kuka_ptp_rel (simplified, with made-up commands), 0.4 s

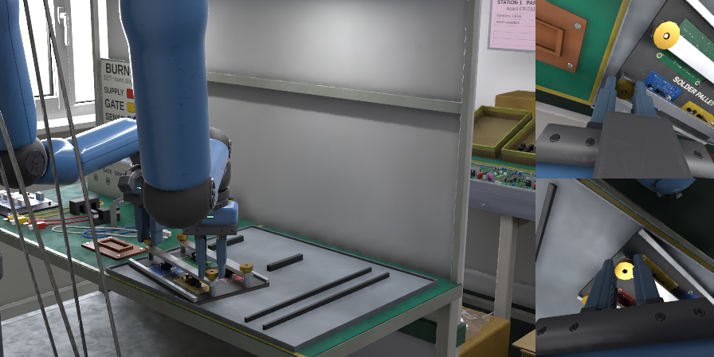R joints -40 8 88 0 -95 -2, 392 49 62, 1 0 -100, -68 74 -1, 24. L joints 10 1 97 0 -97 2, 435 281 62, 0 0 -100, 21 -98 0, 24. Torso joints 830. Base. Camera -534 -978 572, 70 67 -24, 69 -72 0

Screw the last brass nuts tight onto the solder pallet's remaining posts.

R: PTP_REL {A1 -0.43, A2 0.33, A3 -0.46, A4 -0.15, A5 0.21, A6 51.15}
R: GRIP(19.1)
L: PTP_REL {A1 0.10, A2 -0.06, A3 0.02, A4 0.13, A5 0.18, A6 -50.61}
L: GRIP(19.1)
